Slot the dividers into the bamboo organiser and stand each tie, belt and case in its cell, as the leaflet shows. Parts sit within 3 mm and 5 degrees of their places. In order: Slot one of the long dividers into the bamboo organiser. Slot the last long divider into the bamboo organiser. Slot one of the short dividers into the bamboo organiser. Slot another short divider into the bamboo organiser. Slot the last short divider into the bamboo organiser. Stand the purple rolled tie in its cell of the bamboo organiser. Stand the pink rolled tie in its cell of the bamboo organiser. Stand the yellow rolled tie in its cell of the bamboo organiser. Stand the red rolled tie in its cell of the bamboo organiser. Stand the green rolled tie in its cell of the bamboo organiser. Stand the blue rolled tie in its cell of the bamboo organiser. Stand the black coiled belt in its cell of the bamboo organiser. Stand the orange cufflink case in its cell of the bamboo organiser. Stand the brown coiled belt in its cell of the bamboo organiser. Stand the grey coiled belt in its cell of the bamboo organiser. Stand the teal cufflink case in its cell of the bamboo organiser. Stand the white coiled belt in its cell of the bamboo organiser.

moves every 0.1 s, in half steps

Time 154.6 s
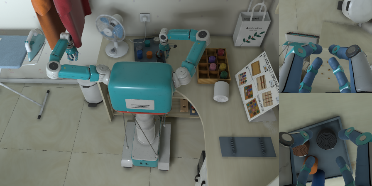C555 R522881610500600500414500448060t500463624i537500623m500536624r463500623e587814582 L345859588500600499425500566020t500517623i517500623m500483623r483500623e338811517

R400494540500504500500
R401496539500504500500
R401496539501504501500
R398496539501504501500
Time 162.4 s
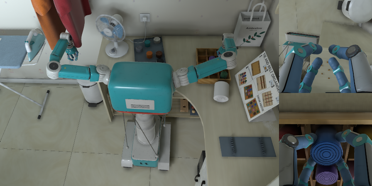C555 R637892605500600500425500433044t500472623i530500623m500530623r472500623e624821536 L345860589500600499425500566020t500517623i517500623m500483623r483500623e338811517

R500516497i482502493m503481493r515502494
Ri482502493m503481493r515502494
Ri482502494m503481493r515502495
Ri482502494m503481493r515502495
Ri482502494m503481493r515502495
Rt500507498i491501497m501490497r508501498
Rt500501500i499500500m500499500r501500500
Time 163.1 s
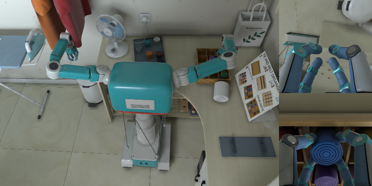C555 R637893605500600500425500433045t500472624i531500623m500530623r472500623e624822536 L345860588500600499425500566020t500517623i517500623m500483623r483500623e338811517

Rt500498500i501500500m500501500r499500500
Rt500497500i502500500m500503500r497500500
Rt500497500i503500500m500503500r496500500
Rt500493500i507500500m500506500r493500500
Ri505500500m500504500r495500500
Ri502500500r496500500
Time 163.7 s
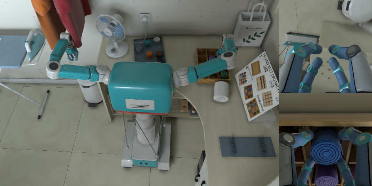C555 R637893605500600500425500433056t500465624i536500623m500535624r466500623e624822536 L345860588500600499425500566020t500517623i517500623m500483623r483500623e338811517

hold
Rt500500499
R500488500
R500472500
R500454500
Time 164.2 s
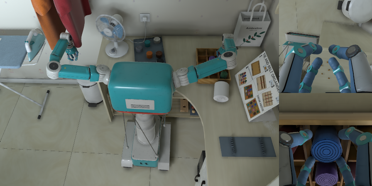C555 R637891605500600500425500433060t500463623i537500623m500537624r463500623e624821536 L345860588500600499425500566020t500517623i517500623m500483623r483500623e338811517

R500444497
R500446497
R499456499
R500472500
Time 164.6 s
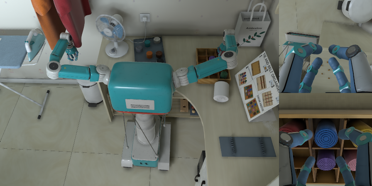C555 R637881605500600500425500433060t500463623i537500623m500537624r463500623e623818534 L345860588500600499425500566020t500517623i517500623m500483623r483500623e338811517

hold
hold
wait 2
Rm500501500
Rt500489502i511500502m500511502r489500502
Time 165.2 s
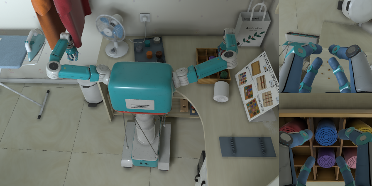C555 R637879605500600500425500433060t500463623i537500623m500537624r463500623e623818534 L345860588500600499425500566020t500517623i517500623m500483623r483500623e338811517

Rt500465499i535500499m500535499r465500499
Rt500448489i553500488m500553488r446500488
Rt500449478i555500475m500555475r445500475
Rt500465476i536500477m500537475r464500475
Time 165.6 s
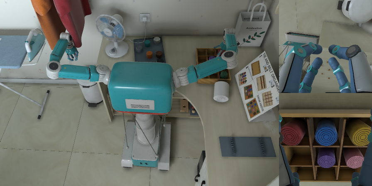C555 R637879605500600500425500433126t500412615i586500616m500587616r413500616e623818534 L345860588500600499425500566020t500517623i517500623m500483623r483500623e338811517

Ri519500483r482500483
Rm500507492
hold
Rm500497503r502500503
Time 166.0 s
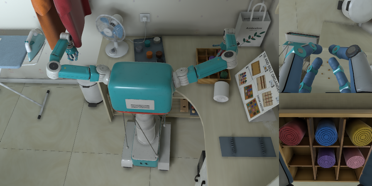C555 R637879605500600500425500433126t500396600i604500601m500603601r397500601e623818534 L345860588500600499425500566020t500517623i517500623m500483623r483500623e338811517

Rm500489511r511500511
Rm500488511r512500511
Rm500488510r513500511
Rm500490507r513500509
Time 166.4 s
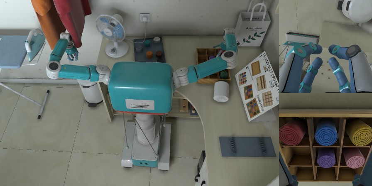C555 R637879605500600500425500433126t500396600i604500600m500590614r410500614e623818534 L345860588500600499425500566020t500517623i517500623m500483623r483500623e338811517

Rm500490506r512500507
Rm500492505r510500506
Rm500492504r509500504
Rm500493503r508500503
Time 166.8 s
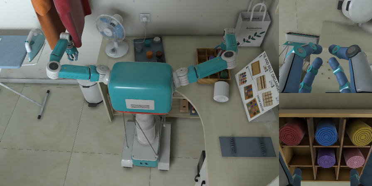C555 R637879605500600500425500433126t500396600i604500600m500581620r421500620e623818534 L345860588500600499425500566020t500517623i517500623m500483623r483500623e338811517

Rr506500502
Rm500495501r506500501
Rm500495501r506500501
Rm500494501r506500501
R497498500500498500500m500494501r506500501
R483498501500492500500m500494501r506500501
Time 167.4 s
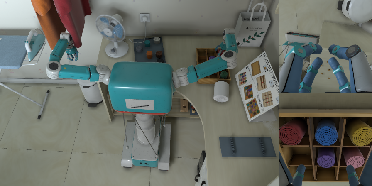C555 R637879605500600500426500433126t500395599i604500600m500568623r434500623e623818534 L345859588500600499425500566020t500517623i517500623m500483623r483500623e338811517

R468498503501482499500m500494501r506500501
R451498503501472499500m500494500r505500500
R441500505500468497500m500494500r505500499
R437500506500466497500m500495500
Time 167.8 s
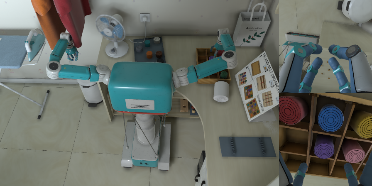C555 R626880606501600500441501419126t500395599i604500600m500561623r441500623e623818534 L345859588500600499425500566020t500517623i517500623m500483623r483500623e338811517

R434500507500464500500m500496500r502500500e496492507
R434500507500464500500
R434500507500464497500
R434500507500464497500
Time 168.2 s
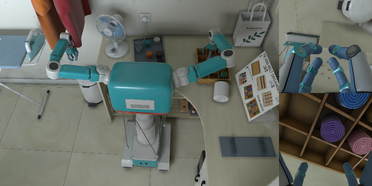C555 R612880607503600501465502406126t500395599i604500600m500558623r442500623e622817536 L345860588500600499425500566020t500517623i517500623m500483623r483500623e338811517

R434500507501464499500
R435498505501464499500
R435500505501464499500
R435500505500464500500
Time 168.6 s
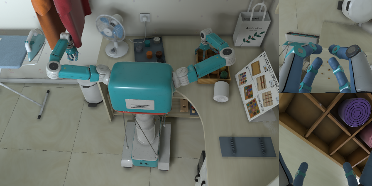C555 R598881609503600502492503400126t500395599i604500600m500558623r442500623e621817540 L345860588500600499425500566020t500517623i517500623m500483623r483500623e338811517

R435500505500464500500
R435500505501466499500
R434500507503466500500
R434500507503464500500
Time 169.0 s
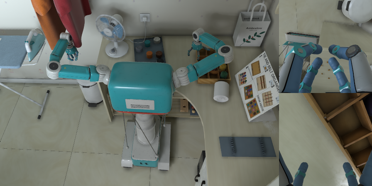C555 R585881610503600504515503401126t500395599i604500600m500558623r442500623e619818546 L345860588500600499425500566020t500517623i517500623m500483623r483500623e338811517

R435500505501464499500e484498535
R435500505501464499500e482498537
R435500505503464500500e481498535
R435502505501464501500
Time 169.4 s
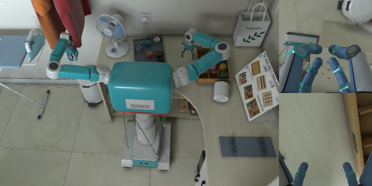C555 R571882611502600506541505409126t500395599i604500600m500558623r442500623e616818553 L345860588500600499425500566020t500517623i517500623m500483623r483500623e338811517

R435500505501466499500
R435498505501466499500
R435500505503464500500
R435500505501464501500
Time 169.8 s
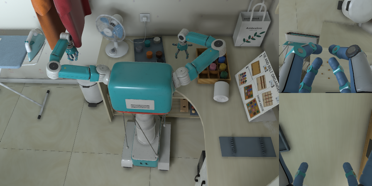C555 R556883613501600508566505425126t500395599i604500600m500558623r442500623e611819562 L345859588500600499425500566020t500517623i517500623m500483623r483500623e338811517

R435500505501464501500
R435500505503464500500
R435500505503464500500
R435500505503464500500
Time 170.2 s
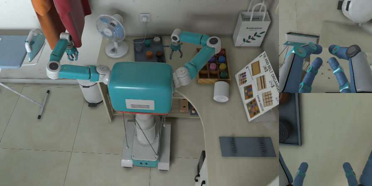C555 R542883614498600509583506445126t500395599i604500600m500558623r442500623e604820570 L345859588500600499425500566020t500517623i517500623m500483623r483500623e338811517

R437500506501464501500
R437500506501466501500
R435500505501466501500e456500536
R435500505503464500500
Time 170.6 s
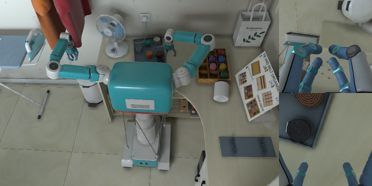C555 R528884616496600509595507469126t500395599i604500600m500558623r442500623e595821578 L345859589500600499425500566020t500517623i517500623m500483623r483500623e338811517

R435500505503464500500
R435502505501464501500
R435502505501464501500
R438508505501466501500
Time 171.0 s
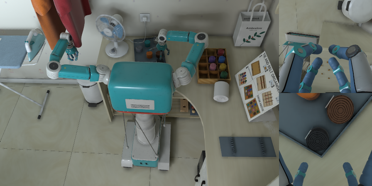C555 R514885617493599509600508496126t500395599i604500600m500558623r442500623e585823585 L345860589500600499425500566020t500517623i517500623m500483623r483500623e338811517

R441514505501468501500
R456520503501474501500
R472522501501484501500
R486514500
